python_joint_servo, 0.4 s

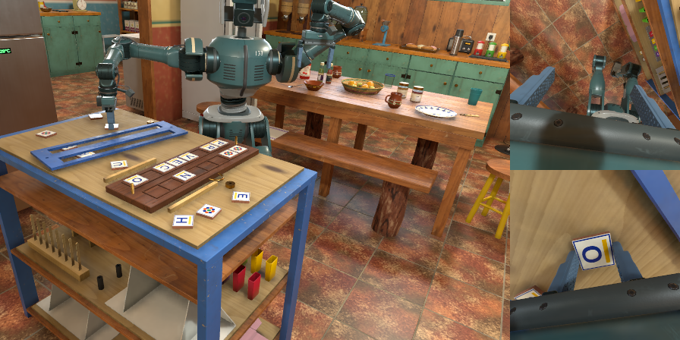R joints 82 117 -90 114 -90 82 84, 225 -548 29, 0 0 -100, 100 6 0, 49. L joints 153 49 -119 107 -47 100 -128, 349 228 310, 0 0 -100, 0 -100 0, 110. Torso joints 336. Base. Camera 1742 -310 557, -88 21 -43, 20 98 7
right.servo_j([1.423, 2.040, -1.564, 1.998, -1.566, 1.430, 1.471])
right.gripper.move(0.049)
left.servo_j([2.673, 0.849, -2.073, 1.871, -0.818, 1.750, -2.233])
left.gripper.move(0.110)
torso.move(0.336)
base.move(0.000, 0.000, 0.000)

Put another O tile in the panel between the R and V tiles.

right.servo_j([1.429, 2.018, -1.405, 2.017, -1.504, 1.578, 1.392])
right.gripper.move(0.040)
